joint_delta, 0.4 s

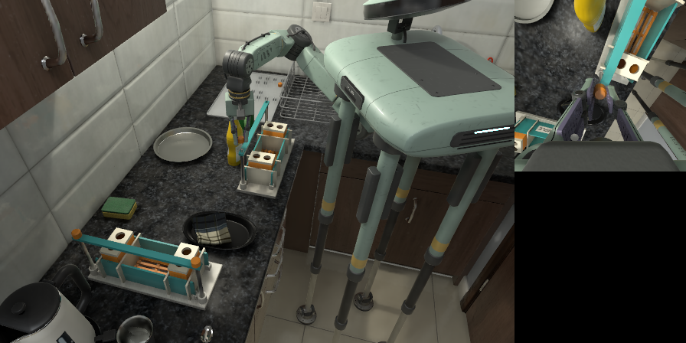R joints -26 117 -72 108 121 -97 149, 237 417 218, 0 0 -100, -14 -99 0, 20. Torso joints 612. Base. Camera -719 579 907, 74 -17 -65, -22 -98 0

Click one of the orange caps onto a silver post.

R477475508505481486528493 T501 B500500500
